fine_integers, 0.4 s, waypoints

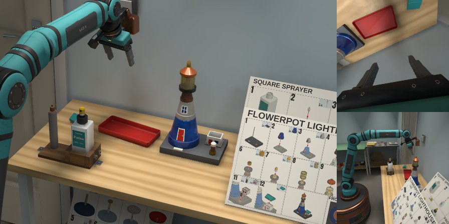R 865 146 269, 38 0 -93, -3 100 -1, 80. Camera -545 -969 1069, 73 47 -49, 56 -82 5
86471,14613,26920,-465,27520,-67,7990

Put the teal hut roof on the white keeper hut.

80503,23532,14204,542,26678,-240,7990
